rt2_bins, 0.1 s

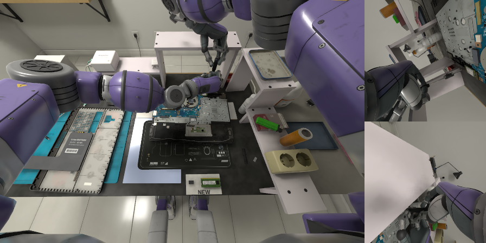R 561 -119 203, -53 -21 -82, 34 -94 2, 8, tips 16 36 124, 24 59 124, 6 61 124, -11 43 56. L 567 -126 142, 95 -29 -15, 29 96 -5, 0, tips 17 -38 106, 19 -55 108, 6 -44 70, -10 -40 62. Base. Head 0 63. Camera 164 0 500, 46 0 -89, 0 -100 0

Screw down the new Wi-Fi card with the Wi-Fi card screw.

0 128 128 129 128 129 137 226 128 127 128 128 129 128 128 129 128 128 128 128 128 128 128 128 128 128 254 128 128 128 128 128 128 128 128 127 128 128 127 128 128 128 128 128
